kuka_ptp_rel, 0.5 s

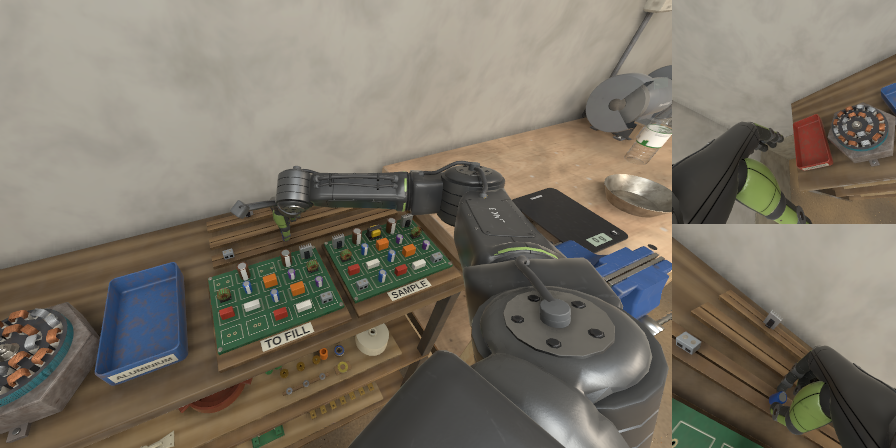R joints 65 55 -76 98 41 -70 69, 557 -303 27, 0 0 -100, 95 -32 0, 5, tips 15 31 124, 16 59 126, 6 43 74, -10 40 66, -21 39 60. L joints -10 119 26 104 105 -63 28, 462 371 329, 0 0 -100, -100 0 0, 96, tips 15 12 123, 21 -106 124, 4 -106 125, -13 -107 122, -28 -104 102. Torso joints 432. Base. Head -42 43. Camera 85 -54 544, 54 -48 -69, -66 -75 0

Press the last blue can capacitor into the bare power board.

R: PTP_REL {A1 4.23, A2 5.92, A3 2.92, A4 5.95, A5 15.40, A6 6.47, A7 -25.58}
R: GRIP(0.0)
R: SET_thumb({thumb_x 1.2, thumb_y 11.2, thumb_z -3.7})
R: SET_index({index_x 1.8, index_y -10.1, index_z -4.4})
R: SET_middle({middle_x 0.2, middle_y 0.0, middle_z -4.2})
R: SET_ring({ring_x 0.1, ring_y -0.2, ring_z -4.8})
R: SET_little({little_x 0.9, little_y -0.1, little_z -3.6})
